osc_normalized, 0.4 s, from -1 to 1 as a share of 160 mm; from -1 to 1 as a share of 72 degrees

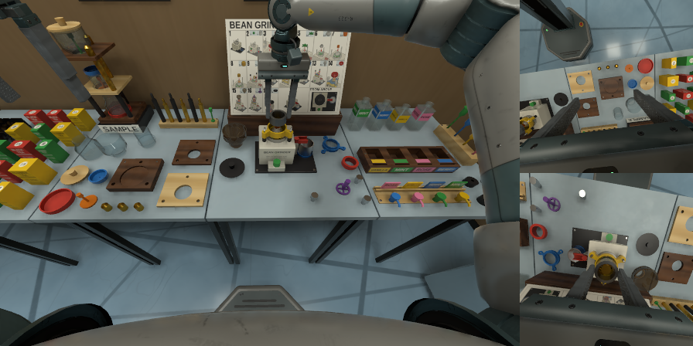R 648 -65 187, 0 0 -100, 0 100 0, 55. L 479 408 351, 0 0 -100, 0 100 0, 128. Base. Camera 131 1 544, 61 -1 -79, -1 -100 0

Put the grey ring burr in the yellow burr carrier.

[-0.001, 0.000, -0.125, 0.000, 0.000, 0.000, 0.19, 0.000, 0.000, 0.000, 0.000, 0.000, 0.000, -1.00, 0.000, 0.000, 0.000]
